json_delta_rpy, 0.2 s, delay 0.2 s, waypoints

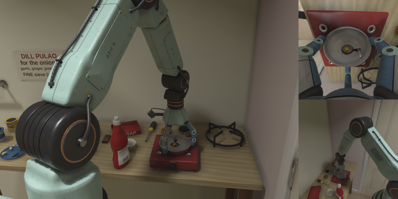R 427 -129 67, -1 1 -100, 94 -35 -1, 114, tips 0 -68 147, 55 31 147, -55 30 147. Base. Camera -361 -308 598, 87 30 -40, 31 -95 -5

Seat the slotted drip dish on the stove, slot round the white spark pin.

{"arm": {"position": {"x": 0.0, "y": 0.0, "z": -5.0}, "rotation": {"roll": -0.7, "pitch": 0.1, "yaw": -0.5}, "grip": 0.69, "thumb": {"thumb_x": 0.0, "thumb_y": 10.9, "thumb_z": 1.6}, "index": {"index_x": -17.5, "index_y": -9.2, "index_z": 0.6}, "middle": {"middle_x": 17.7, "middle_y": -9.2, "middle_z": 0.6}}, "base": {"forward": -0.7, "left": 0.3, "turn_left": 0.0}}
